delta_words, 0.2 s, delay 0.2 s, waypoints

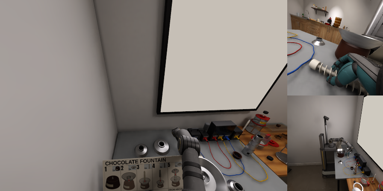R 376 766 415, 51 86 -6, 6 -11 -99, 23, tips 13 21 104, 18 56 105, 4 56 105. Base. Camera 784, 0 47 88, 100 0 0

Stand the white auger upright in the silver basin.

R right 13 up 16 away 2 tipaway 0 close 15t501516495i500489497m500494498 B501500500
